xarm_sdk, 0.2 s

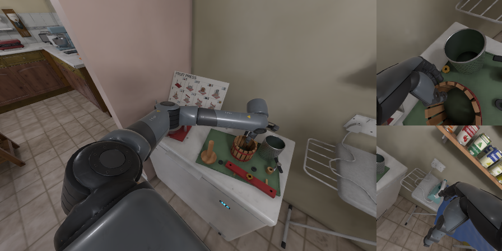R 467 -414 364, 0 0 -100, 100 0 0, 96, tips 17 -13 122, 29 106 123, 6 107 125, -18 107 121. L 652 101 84, -24 0 -97, -97 4 24, 26, tips 16 -26 124, 25 -68 124, 6 -68 125, -15 -69 121. Base. Head 42 43. Camera 112 55 593, 54 48 -69, 67 -75 0
right.set_servo_cartesian([466.6, -413.7, 364.4, -180.0, 0.0, 90.0])
right.set_gripper_position(850)
right.move_thumb(16.8, -12.7, 121.9)
right.move_index(29.1, 106.0, 123.5)
right.move_middle(5.6, 107.0, 124.6)
right.move_ring(-18.0, 106.8, 121.1)
left.set_servo_cartesian([651.8, 101.4, 84.2, 166.3, -0.4, -92.2])
left.set_gripper_position(232)
left.move_thumb(16.4, -25.8, 123.5)
left.move_index(25.5, -68.5, 124.4)
left.move_middle(5.6, -68.4, 124.6)
left.move_ring(-14.5, -68.7, 121.1)
base.move(0.0, 0.0, 0.0)
head.move(41.7, 43.3)

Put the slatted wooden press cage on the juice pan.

right.set_servo_cartesian([466.6, -413.6, 364.4, -180.0, 0.0, 90.0])
left.set_servo_cartesian([652.4, 101.9, 81.9, 166.4, -0.4, -92.2])
left.set_gripper_position(236)
left.move_thumb(16.5, -25.6, 123.5)
left.move_index(25.7, -68.5, 124.4)
left.move_middle(5.6, -68.7, 124.5)
left.move_ring(-14.2, -68.9, 121.1)
